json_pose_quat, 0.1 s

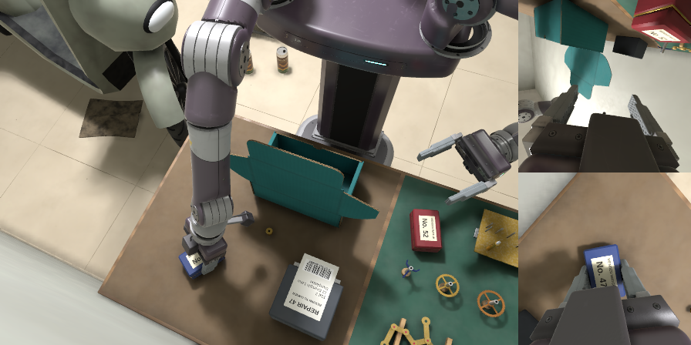R 602 -150 28, 29 -19 -94, -55 -84 0, 56. L 288 261 152, 72 -69 -7, 69 72 -4, 94. Base. Camera 708 131 926, -35 -24 -91, -40 91 -9
{"right": {"position": [0.602, -0.150, 0.028], "rotation": [0.052, 0.943, -0.281, 0.169], "gripper": 0.056}, "left": {"position": [0.288, 0.261, 0.152], "rotation": [0.628, 0.259, 0.684, -0.265], "gripper": 0.094}, "base": [0.000, 0.000, 0.000]}

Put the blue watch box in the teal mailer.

{"right": {"position": [0.601, -0.150, 0.031], "rotation": [0.050, 0.943, -0.281, 0.169], "gripper": 0.047}, "left": {"rotation": [0.628, 0.260, 0.684, -0.265]}}
